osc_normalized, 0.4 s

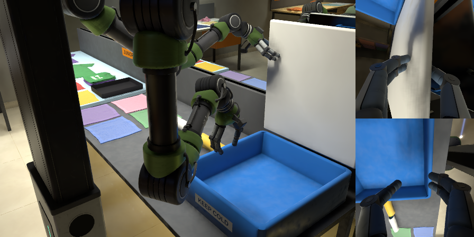R 413 -66 1091, 0 -1 -100, -100 0 0, 56, tips 0 -37 145, 12 36 146, -12 36 147. L 834 95 1301, 36 -72 -59, 90 45 1, 23, tips 0 20 146, 12 -17 145, -12 -24 147. Base. Camera -255 -760 1644, 51 75 -42, 82 -58 -4

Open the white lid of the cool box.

[0.000, 0.000, 0.000, 0.000, 0.000, 0.000, 0.12, 0.000, 0.000, 0.000, 0.000, 0.000, 0.000, 0.000, 0.000, 0.000, 0.022, -0.001, 0.000, 0.001, 0.015, -0.006, 0.87, 0.000, 0.000, 0.000, 0.000, 0.000, 0.000, 0.000, 0.000, 0.000, 0.000, 0.000, 0.000]
